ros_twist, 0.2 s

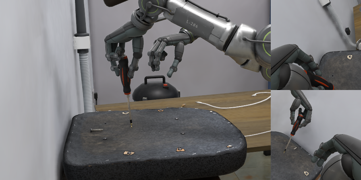R 829 -82 374, 27 41 -87, 70 54 47, 44, tips 18 24 148, 28 86 149, 8 86 149, -12 48 79, -26 47 71. L 914 173 420, 10 -1 -99, -81 57 -9, 22, tips 18 -36 148, 28 -74 149, 7 -77 149, -11 -48 76, -25 -47 69. Camera 677 1450 672, 16 -96 -23, -99 -15 -4

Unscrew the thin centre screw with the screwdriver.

right_twist: {linear: {x: 0.000, y: 0.000, z: 0.000}, angular: {x: 0.00, y: 0.00, z: 0.00}}
right_gripper: {position: 0.044}
right_thumb: {thumb_x: 0.000, thumb_y: 0.000, thumb_z: 0.000}
right_index: {index_x: 0.000, index_y: 0.000, index_z: 0.000}
right_middle: {middle_x: 0.000, middle_y: 0.000, middle_z: 0.000}
right_ring: {ring_x: 0.000, ring_y: 0.000, ring_z: 0.000}
right_little: {little_x: 0.000, little_y: 0.000, little_z: 0.000}
left_twist: {linear: {x: 0.002, y: -0.002, z: -0.003}, angular: {x: 0.00, y: 0.00, z: 0.00}}
left_gripper: {position: 0.007}
left_thumb: {thumb_x: 0.001, thumb_y: 0.018, thumb_z: 0.010}
left_index: {index_x: -0.001, index_y: -0.006, index_z: 0.006}
left_middle: {middle_x: 0.001, middle_y: -0.006, middle_z: 0.006}
left_ring: {ring_x: 0.000, ring_y: 0.000, ring_z: -0.009}
left_little: {little_x: 0.003, little_y: 0.000, little_z: -0.006}
